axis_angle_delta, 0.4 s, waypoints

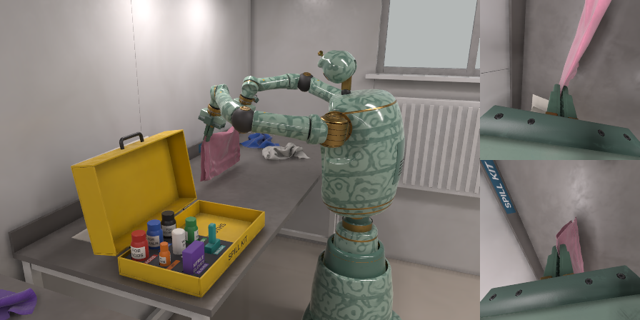R 642 -147 223, 35 0 -94, -94 1 -35, 3. L 642 157 223, 34 0 -94, -94 -1 -34, 3. Base. Camera -253 1681 667, 41 -86 -30, -90 -43 -1

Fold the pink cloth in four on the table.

right position: -1.4 0.1 -1.7; rotation: -0.08 -0.99 0.09 0.1; gripper: 0.0
left position: -1.4 0.0 -1.8; rotation: -0.02 -0.99 0.11 0.1; gripper: 0.0
base: 0.0 0.1 0.0
